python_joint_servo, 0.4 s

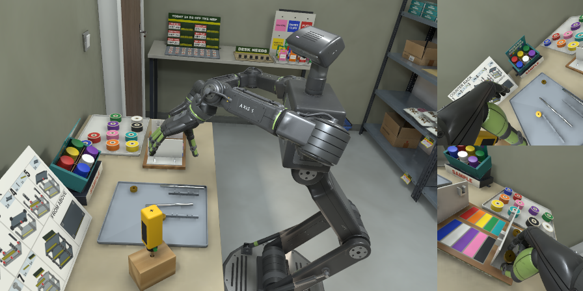R joints 70 59 -78 100 70 -49 40, 539 -226 892, -5 26 -96, 99 16 -1, 18, tips 15 24 124, 15 69 126, 7 44 69, -10 40 61, -22 41 54. L joints -13 117 30 114 98 -62 40, 449 331 1128, 1 0 -100, -100 -1 -1, 96, tips 15 12 123, 21 -106 124, 4 -106 125, -13 -107 122, -28 -104 102. Torso joints 394. Base. Camera 303 1178 1652, 2 -87 -50, -99 -8 9
right.servo_j([1.230, 1.035, -1.358, 1.753, 1.213, -0.853, 0.705])
right.gripper.move(0.018)
right.move_thumb(0.015, 0.024, 0.124)
right.move_index(0.015, 0.069, 0.126)
right.move_middle(0.007, 0.044, 0.069)
right.move_ring(-0.010, 0.040, 0.061)
right.move_little(-0.022, 0.041, 0.054)
left.servo_j([-0.219, 2.048, 0.524, 1.982, 1.703, -1.090, 0.705])
left.gripper.move(0.096)
left.move_thumb(0.015, 0.012, 0.123)
left.move_index(0.021, -0.106, 0.124)
left.move_middle(0.004, -0.106, 0.125)
left.move_ring(-0.013, -0.107, 0.122)
left.move_little(-0.028, -0.104, 0.102)
torso.move(0.394)
base.move(0.000, 0.000, 0.000)

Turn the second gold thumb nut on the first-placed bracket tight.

right.servo_j([1.215, 1.085, -1.348, 1.786, 1.231, -0.843, 0.683])
right.gripper.move(0.017)
right.move_middle(0.006, 0.044, 0.073)
right.move_ring(-0.010, 0.040, 0.065)
right.move_little(-0.021, 0.039, 0.059)
left.servo_j([-0.219, 2.050, 0.525, 1.984, 1.703, -1.090, 0.707])
base.move(0.000, 0.000, 0.001)
